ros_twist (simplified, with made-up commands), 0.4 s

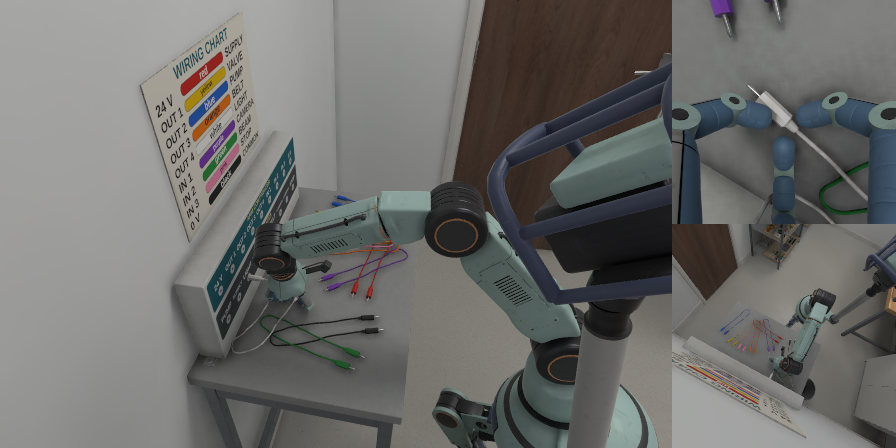R 548 80 7, 6 -32 -95, -15 94 -32, 22, tips 0 -19 133, 17 9 133, -17 9 132. Base. Camera 131 664 829, 35 -68 -64, -89 -45 -2

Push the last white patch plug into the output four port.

twist: {linear: {x: 0.001, y: -0.001, z: -0.024}, angular: {x: 0.00, y: 0.00, z: 0.00}}
gripper: {position: 0.011}
thumb: {thumb_x: 0.000, thumb_y: 0.009, thumb_z: 0.001}
index: {index_x: -0.017, index_y: -0.009, index_z: -0.002}
middle: {middle_x: 0.015, middle_y: -0.007, middle_z: 0.001}
cmd_vel: {linear: {x: 0.000, y: 0.000}, angular: {z: 0.000}}
